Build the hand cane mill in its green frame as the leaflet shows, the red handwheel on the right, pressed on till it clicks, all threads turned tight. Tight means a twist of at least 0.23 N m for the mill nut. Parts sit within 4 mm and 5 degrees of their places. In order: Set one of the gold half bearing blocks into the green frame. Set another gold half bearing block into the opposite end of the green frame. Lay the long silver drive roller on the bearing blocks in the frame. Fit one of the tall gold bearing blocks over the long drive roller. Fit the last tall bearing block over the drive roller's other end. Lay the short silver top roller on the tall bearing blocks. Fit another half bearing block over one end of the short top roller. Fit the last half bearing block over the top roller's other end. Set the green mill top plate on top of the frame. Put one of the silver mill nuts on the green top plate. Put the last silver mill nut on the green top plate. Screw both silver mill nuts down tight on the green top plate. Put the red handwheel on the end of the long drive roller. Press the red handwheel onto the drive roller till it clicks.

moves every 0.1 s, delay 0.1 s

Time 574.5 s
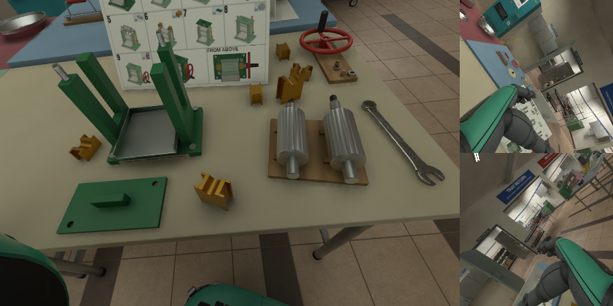C554 R545458325455501589589500545096t515488623i521606624m504606625r487607622l472604602e607504241 L421476312580493560558484420096t515512623i521394624m504394625r487393622l472396602e382560262 E519537

hold
Le498500494
Le494499485
Le492497479
Le492496477
Le492496476
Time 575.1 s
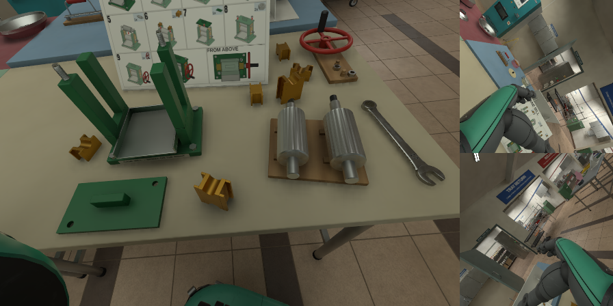C554 R545458325455501589589500545096t515488623i521606624m504606625r487607622l472604602e607504241 L421476313580493560558484420096t515512623i521394624m504394625r487393622l472396602e380559257 E519537

Le493495476
Le494495476
Le494494475
Le495493474
L499500499e496493475
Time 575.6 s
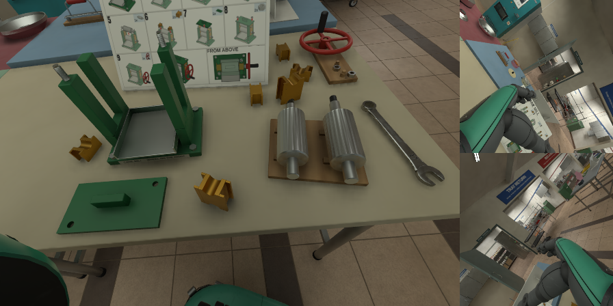C554 R545458325455501589589500545096t515488623i521606624m504606625r487607622l472604602e607504241 L421476313580493560558484420096t515512623i521394624m504394625r487393622l472396602e377557246 E519537

Le496492473
Le497491473
Le498489472
R500498499 Le499487471
Le500487469
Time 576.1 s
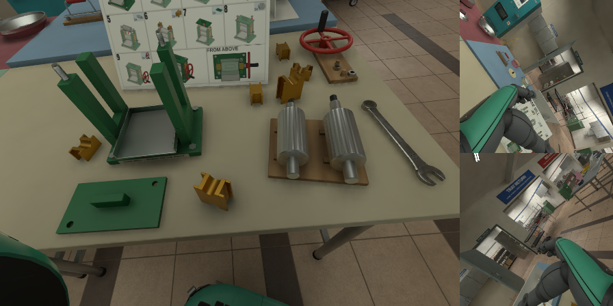C554 R545458325455501589589500545096t515488623i521606624m504606625r487607622l472604602e607504241 L421476312580493560558484420096t515512623i521394624m504394625r487393622l472396602e375552232 E519537

Le502484471
Le502486476
hold
hold
hold
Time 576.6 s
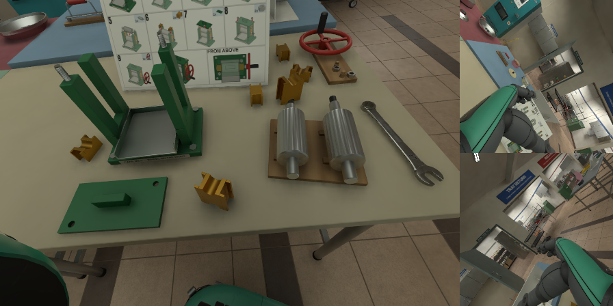C554 R545458325455501589589500545096t515488623i521606624m504606625r487607622l472604602e607504241 L421476313580493560558484420096t515512623i521394624m504394625r487393622l472396602e375546220 E519537

hold
hold
hold
hold
L501501500501500502500
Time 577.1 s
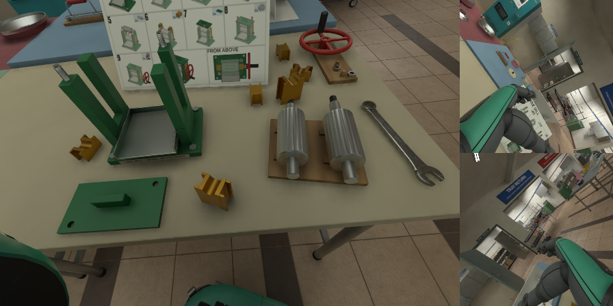C554 R545458325455501589589500545096t515488623i521606624m504606625r487607622l472604602e607504241 L421476313580493560558484420096t515512623i521394624m504394625r487393622l472396602e375546220 E519537

L502502501501501505500
L504503501501501508500
L505505501501502511500
L506507501502502513500
L507508501503503516500
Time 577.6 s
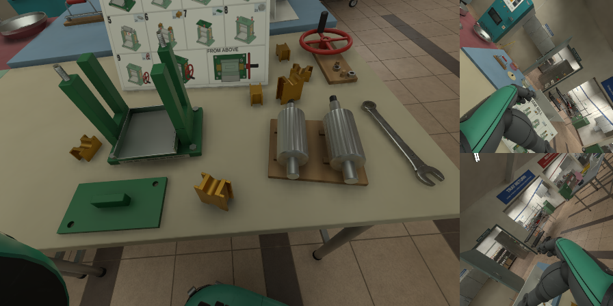C554 R545458325455501589589500545096t515488623i521606624m504606625r487607622l472604602e607504241 L422478313582502558558493419096t515512623i521394624m504394625r487393622l472396602e375546221 E519537

L508509501504503519500
L509510501504504522500
L509512501504505524500
L510513501505506526500
L510514501506507528500
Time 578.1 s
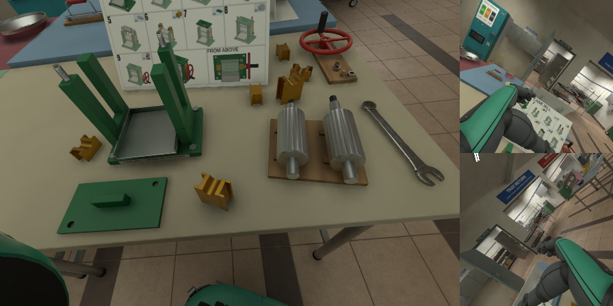C554 R545458325455501589589500545096t515488623i521606624m504606625r487607622l472604602e607504241 L426485313580528553550518415096t515512623i521394624m504394625r487393622l472396602e374546224 E519537

L510516500507507530500
L509517500508508532500
L508517500508509534500
L508518501509511536500
L508518501510512538500
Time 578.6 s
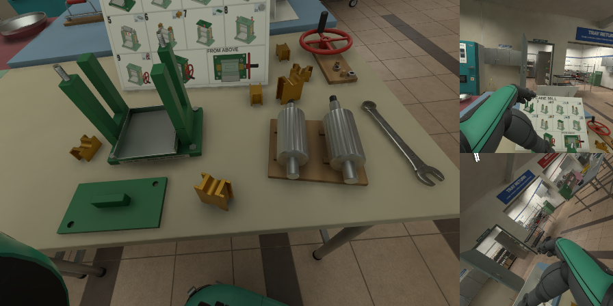C554 R545458325455501589589500545096t515488623i521606624m504606625r487607622l472604602e607504241 L430494314562561550519549415096t515512623i521394624m504394625r487393622l472396602e374546228 E519537

L506518501511513539500
L505517501511514540500
L504516501512515540500
L503515501512517541500
L502515501513518541500
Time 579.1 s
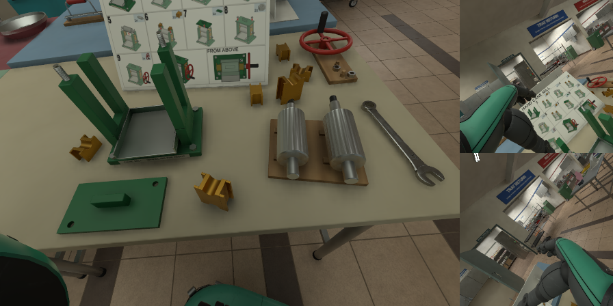C554 R545458325455501589589500545096t515488623i521606624m504606625r487607622l472604602e607504241 L432504314524581554462559429096t515512623i521394624m504394625r487393622l472396602e373545234 E519537

L502513502514519541500
L502511503514519541500
L501508504514520541500
L502506504514521540500
L502505504515522540500
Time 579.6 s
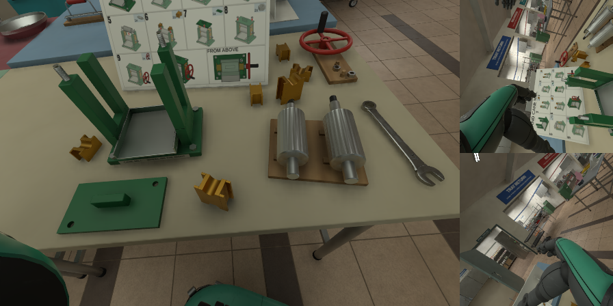C554 R545458325455501589589500545096t515488623i521606624m504606625r487607622l472604602e607504241 L431509317488570571411525461096t515512623i521394624m504394625r487393622l472396602e373543240 E519537

L503504504515523539500
L504502504514523538500
L505501504513523537500
L506500503513523536500
L507500503513523534500
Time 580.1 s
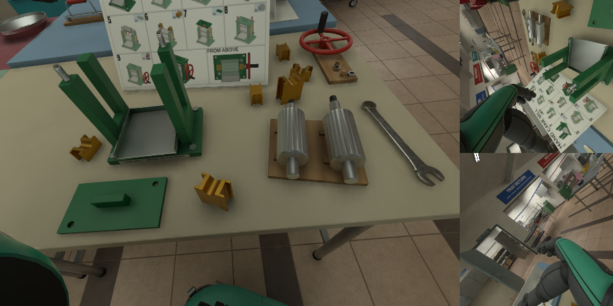C554 R545458325455501589589500545096t515488623i521606624m504606625r487607622l472604602e607504241 L433509320483539591406466497096t515512623i521394624m504394625r487393622l472396602e373541246 E519537

L508499503512523532500e501497512
L508499502511523530500e501497511
L508499502511522529500e502495510
L509500501510521527500e501496508
L509499500510519525500
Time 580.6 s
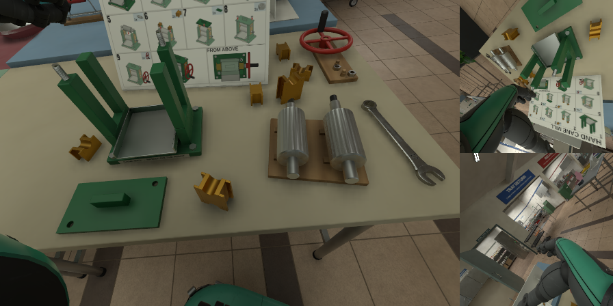C554 R545457325455501589589500545096t515488623i521606624m504606625r487607622l472604602e607504241 L437508321506516599440421516096t515512623i521394624m504394625r487393622l472396602e373539251 E519537

L509499500508518523500
L508500500507517521500
L508500499506516519500
L507500498506514516500
L506500499505512514500
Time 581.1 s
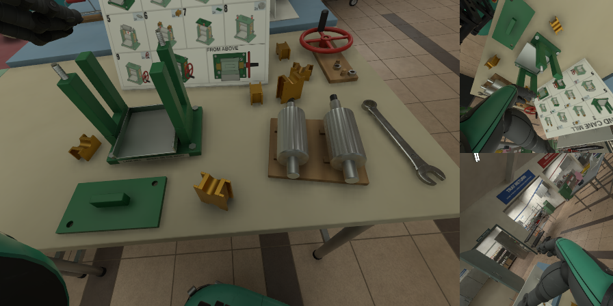C554 R545457324455501589589500545096t515488623i521606624m504606625r487607622l472604602e607504241 L443508320531510595479404517096t515512623i521394624m504394625r487393622l472396602e374536254 E519537

L505501499504510512500
L504501499503508510500
L503500499503506507500
L502500499502504505500
hold
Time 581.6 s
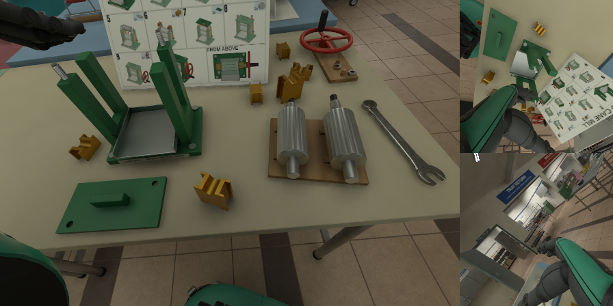C554 R545457324455501589589500545096t515488623i521606624m504606625r487607622l472604602e607504241 L445508320543510590498401512096t515512623i521394624m504394625r487393622l472396602e374535255 E519537

L500500500500501501500
hold
hold
hold
L500498499t500496501i500504501m500504500r500505500l500503502
L499497498501500499500t500490501i500510501m500510500r500510500l500507504
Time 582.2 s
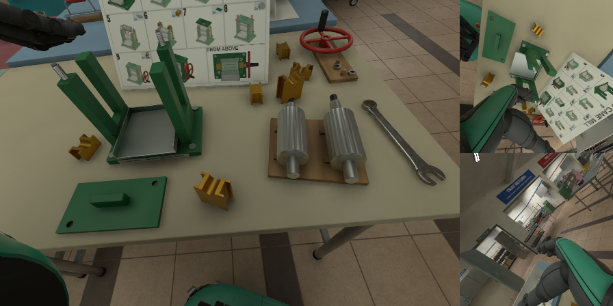C554 R545457324455501589589500545096t515488623i521606624m504606625r487607622l472604602e607504241 L445508320544511589500401512096t515512623i521394624m504394625r487393622l472396602e374535256 E519537

Lt500489501i500512501m500512500r500512500l500509505
Lt500487500i500512500m500512500r500512500l501509504
Lt500488500i500511500m500512500r500512500l501510504
Lt500489500i500510500m500512500r500511500l500509502
Lt500486500i500507500m500505500r500507500l500507501
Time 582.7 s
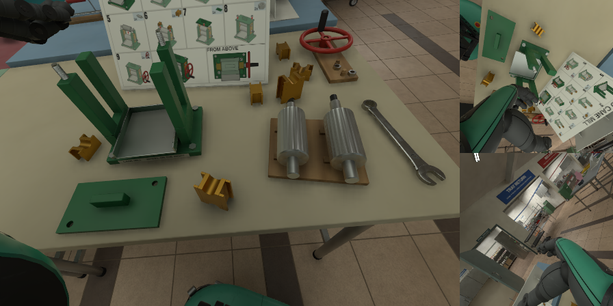C554 R545457324455501589589500545096t515488623i521606624m504606625r487607622l472604602e607504241 L445507319544510589499401511067t515494624i521413626m504412625r488412622l473409609e374535255 E519537

Lt500498500i500501500r500501500l500502500
Lt500493500i500504500m500503500r500501500l500501500
R500497499 L500497499t500503500i500501500m500502500r500501500
R499490497e498494500 L500491498m500502500e501494503
R499481496501500500500e497488500 L500483497t500503500e501488504
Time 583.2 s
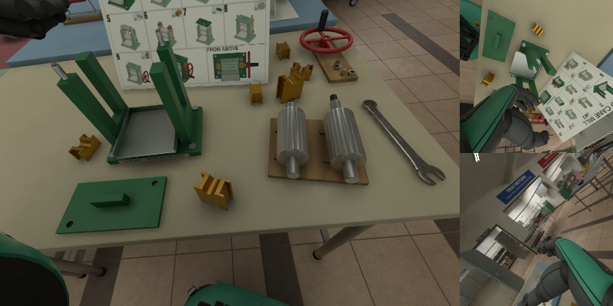C554 R545457324455501589589500545096t515488623i521606624m504606625r487607622l472604602e607504241 L445507319544510589499401511053t515486625i521419626m504417625r488416622l473415609e374535255 E519537

R498473496e496481497 L499475497501500500500e501479501
R499470496e495477496 L499470497501500500500e500474500
R499474498e496478496 L500474498e500475499
R500477500500500500500e497478495 L500476500e499475497
R501478502e497477494 L500477501e499474495
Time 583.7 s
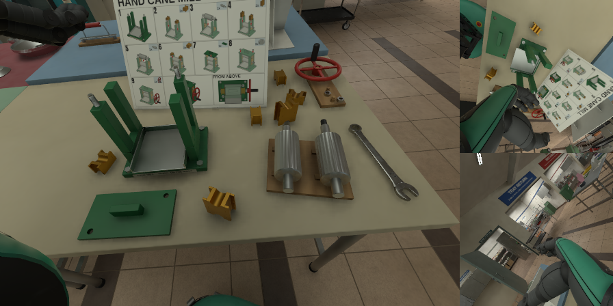C550 R547458329456500590590500544096t515488623i521606624m504606625r487607622l472604602e607509246 L448508325545509589499401510056t515488624i521418626m504417625r488417622l473415609e376539264 E519537

R501476501e497477493 L500476501e499473495
R500476500e497477494 L500476500e499473496
R500478501e497478495 L500478500e499474496
R501480502e497480495 L500480501e499477496
R501481503e497481496 L501480501e500477498
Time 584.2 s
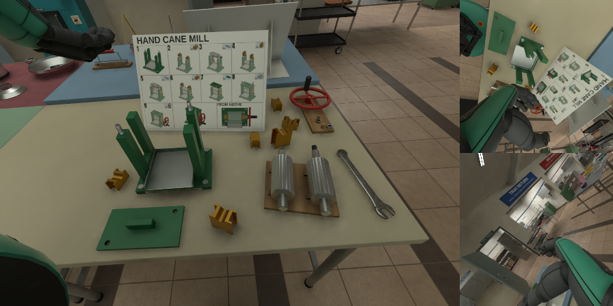C547 R549462336456500590590500544096t515488623i521606624m504606625r487607622l472604602e608513249 L450512332545509589499401510056t515488624i521418626m504417625r488417622l473415609e378542269 E519537

R501482502e497483497 L501481501e500479498
R501487502499500500500e498485497 L501486501499500500500e500483498
R501493502e499492498 L500493502e501492500
R501499502 Le502499502
hold
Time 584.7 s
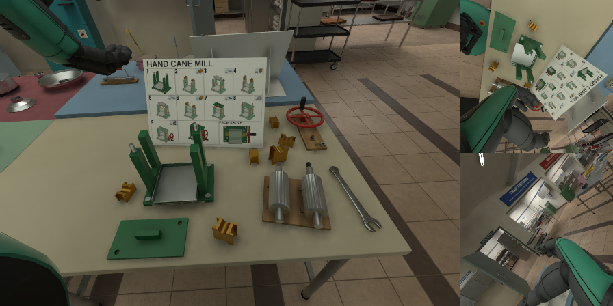C544 R552466341456501590590500544096t515488623i521606624m504606625r487607622l472604602e608516252 L452516338545510589499401511056t515488624i521418626m504417625r488417622l473415609e379543273 E519537

R500499501
hold
L500499499
B500501502
B500503512
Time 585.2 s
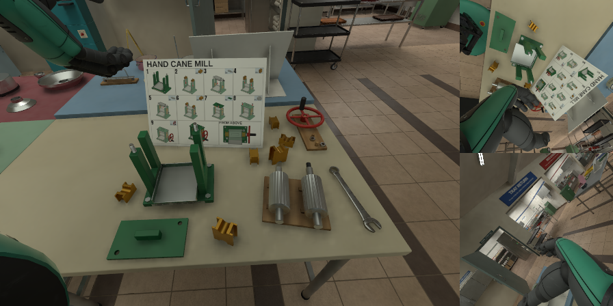C544 R552467342456501590590500544096t515488623i521606624m504606625r487607622l472604602e608516252 L452517338545510589499401511056t515488624i521418626m504417625r488417622l473415609e380544273 E519537

B501508528
B502513545
B502518559
B502520568
B502521572
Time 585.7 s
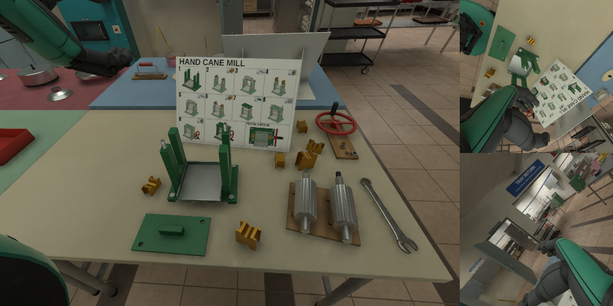C544 R552467342456501590590500544096t515488623i521606624m504606625r487607622l472604602e609516248 L452517338545510589500401511056t515488624i521418626m504417625r488417622l473415609e382544275 E519537

B502520570
B502518563
B502514549
B502510533
hold
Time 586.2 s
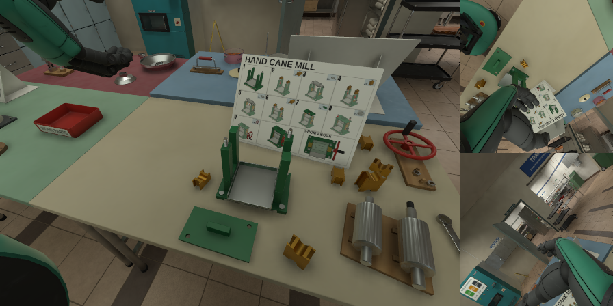C544 R551467342456501590590500544096t515488623i521606624m504606625r487607622l472604602e609516250 L452517338545510589499401511056t515488624i521418626m504417625r488417622l473415609e381544274 E519537

hold
hold
hold
hold
hold
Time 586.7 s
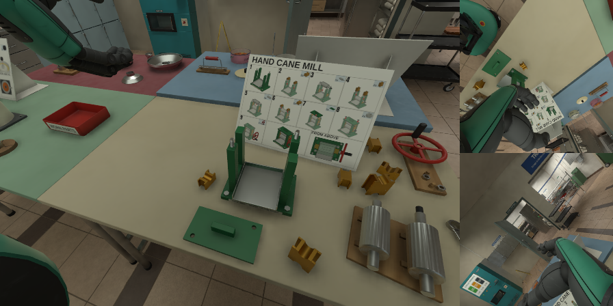C544 R552467341456501590590500544096t515488623i521606624m504606625r487607622l472604602e608516252 L452517338545510589499401511056t515488624i521418626m504417625r488417622l473415609e379544273 E519537

hold
hold
L501501499
L503509500497499497500
L505519501493497494500
